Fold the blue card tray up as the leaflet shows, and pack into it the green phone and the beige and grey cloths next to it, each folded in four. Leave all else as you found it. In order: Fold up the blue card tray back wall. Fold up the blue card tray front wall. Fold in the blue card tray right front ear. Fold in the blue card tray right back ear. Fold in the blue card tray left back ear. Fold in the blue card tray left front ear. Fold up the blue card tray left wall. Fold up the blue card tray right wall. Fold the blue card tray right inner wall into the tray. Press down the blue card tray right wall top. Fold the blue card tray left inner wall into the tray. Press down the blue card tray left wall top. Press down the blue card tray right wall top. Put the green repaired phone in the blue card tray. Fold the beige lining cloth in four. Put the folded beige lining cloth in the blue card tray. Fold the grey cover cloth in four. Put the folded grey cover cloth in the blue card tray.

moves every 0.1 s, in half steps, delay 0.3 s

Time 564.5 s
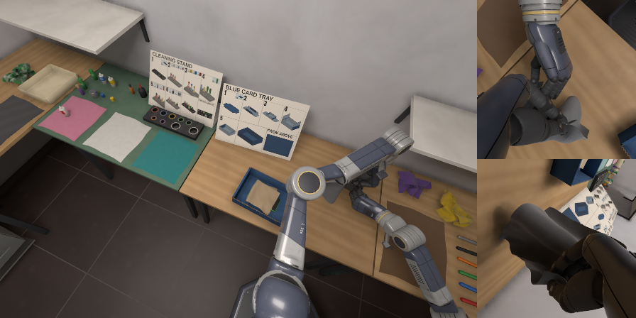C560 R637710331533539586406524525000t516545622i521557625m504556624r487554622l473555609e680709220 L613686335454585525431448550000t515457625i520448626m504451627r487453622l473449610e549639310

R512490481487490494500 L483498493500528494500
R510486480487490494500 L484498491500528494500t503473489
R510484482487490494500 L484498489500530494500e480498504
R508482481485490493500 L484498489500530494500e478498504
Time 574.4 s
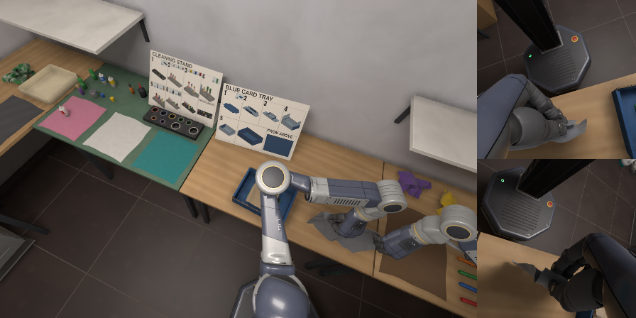C560 R631689281514591539434538436000t514546622i521556624m504557625r488553622l473554610e693654233 L588689299491587549518453586000t514457626i520449626m504450627r487453622l473452609e528637312

Rm501495498r500499500
R499500498
hold
hold
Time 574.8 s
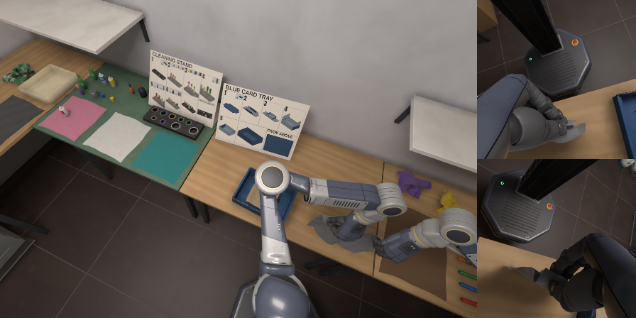C560 R630689279514591539434538435000t514546622i522555625m504557625r488553622l472554610e693654233 L587689298491587548518454587000t514457626i520449626m504450627r487453622l473452609e528637312

hold
hold
hold
hold
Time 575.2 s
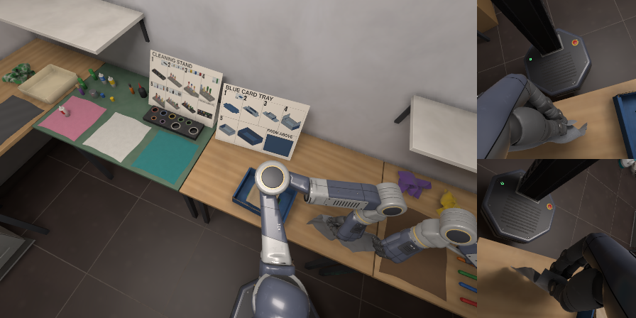C560 R630689279514591539434538435000t514546622i522555625m504557625r487552622l473554610e693654233 L587689298491587548518454587000t514457626i520449626m504450627r487453622l473452609e528637312

hold
hold
hold
hold
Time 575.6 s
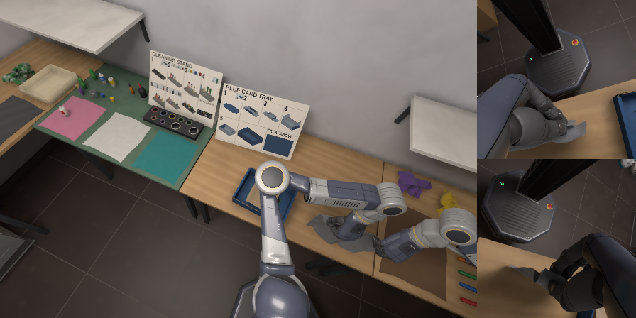C560 R630689279514591539434538435000t514546622i522555625m504557625r487552622l473554610e693654233 L587689298491587548518454587000t514457626i520449626m504450627r487453622l473452609e528637312

hold
hold
hold
hold
